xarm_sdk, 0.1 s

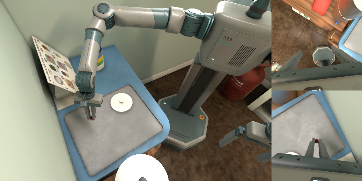R 597 -561 112, 20 5 -98, 27 -96 0, 17. L 560 99 318, 0 0 -100, 0 -100 0, 128. Base. Camera 869 -239 902, -55 -18 -81, -38 92 6
right.set_servo_cartesian([597.4, -560.6, 111.7, 179.7, -12.0, 15.7])
right.set_gripper_position(111)
left.set_servo_cartesian([560.0, 98.8, 318.2, -180.0, 0.2, 0.0])
left.set_gripper_position(850)
base.move(0.0, 0.0, 0.0)

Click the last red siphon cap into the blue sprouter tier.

right.set_servo_cartesian([532.6, -596.4, 128.2, 179.9, -11.3, 19.1])
right.set_gripper_position(0)
left.set_servo_cartesian([559.8, 98.5, 318.7, -179.9, 0.1, 0.1])
base.move(0.0, -0.1, 0.0)
